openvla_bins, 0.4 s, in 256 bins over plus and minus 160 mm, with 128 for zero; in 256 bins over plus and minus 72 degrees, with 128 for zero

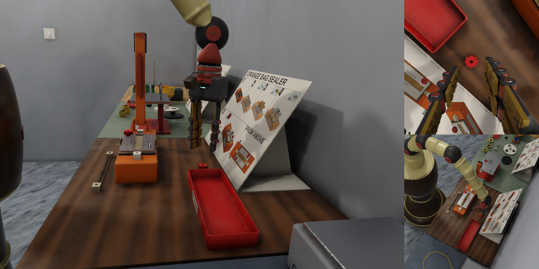R 6 21 757, -6 96 28, -86 -20 47, 40. Base. Camera 312, 5 -96 -28

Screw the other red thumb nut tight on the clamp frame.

128 135 130 128 128 128 77 128 128 128
